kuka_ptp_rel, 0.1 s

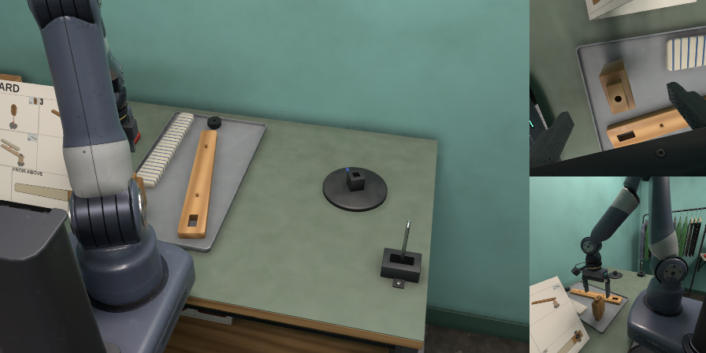R joints -24 19 117 0 44 -73, 337 126 163, 0 0 -100, 99 13 0, 110. Torso joints 542. Base. Camera -606 -467 1008, 74 21 -64, 25 -97 -2

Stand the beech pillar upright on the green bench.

PTP_REL {A1 0.13, A2 1.51, A3 0.59, A4 0.00, A5 -2.10, A6 -0.13}
